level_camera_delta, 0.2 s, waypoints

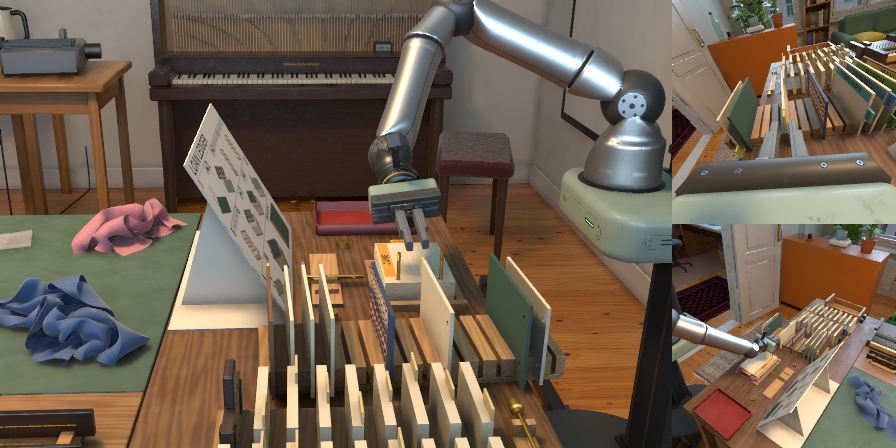R 126 444 1103, 13 34 -93, -99 10 -10, 13. Base. Camera 575, 0 35 94, 100 -1 0

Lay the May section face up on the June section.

R502505484498500510500 B500500500
